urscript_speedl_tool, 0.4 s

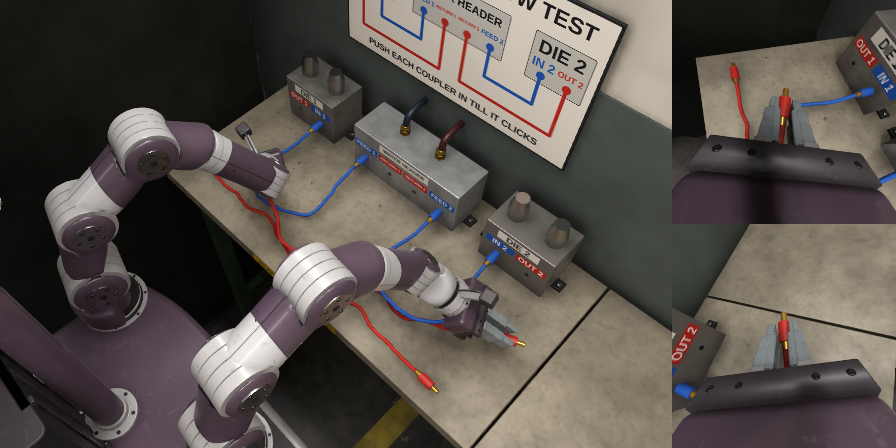R 266 1024 439, 74 62 -26, -34 2 -94, 17. L -220 1021 867, -26 62 74, 94 1 33, 16. Base. Camera 1117, -3 83 56, 100 4 0

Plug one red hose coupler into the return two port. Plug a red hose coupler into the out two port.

speedl(in_tool([0.027, -0.089, 0.034, 0.54, -0.04, -0.45]), a=5) # right
rq_move(255) # right
speedl(in_tool([-0.048, 0.183, -0.061, -0.55, -0.01, 0.42]), a=5) # left
rq_move(255) # left
set_base([0.000, 0.000, 0.000])
